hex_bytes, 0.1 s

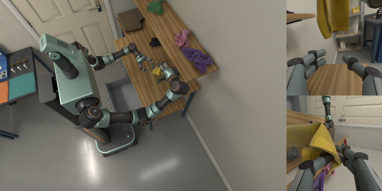R 57 838 608, -36 37 85, -24 -92 30, 0, tips 0 -8 146, 12 8 148, -12 9 147. L -19 1097 776, 58 17 -80, -81 26 -53, 36, tips 0 27 145, 12 -26 146, -12 -26 147. Base. Camera 2148, -6 90 44, 100 6 0

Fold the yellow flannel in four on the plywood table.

800800800800800800FFF800800800800800800800800800800800800800800800B6E800800800800800800800800800800800800
